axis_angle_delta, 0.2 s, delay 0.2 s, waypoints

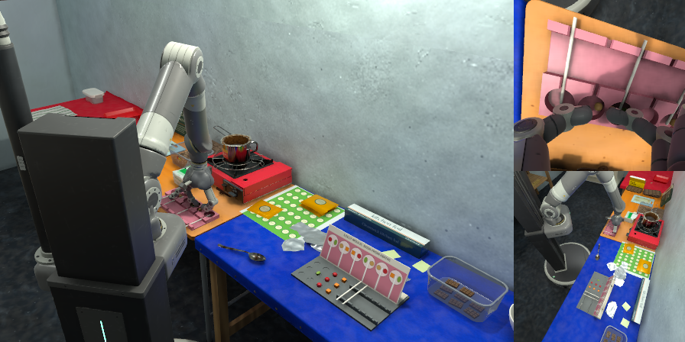R 564 6 23, 3 6 -100, 43 90 7, 18, tips 0 -22 158, 30 122 160, 0 20 160, -30 125 157. Base. Camera -798 -481 917, 87 17 -46, 18 -98 -1

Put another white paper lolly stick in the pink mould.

position: 0.0 0.0 0.6; rotation: -0.04 -0.30 -0.95 0.4; gripper: 1.8; thumb: 0.0 0.0 0.0; index: 0.0 0.4 -0.3; middle: 0.0 0.0 0.0; ring: 0.0 0.1 0.0
base: 0.0 0.0 0.0
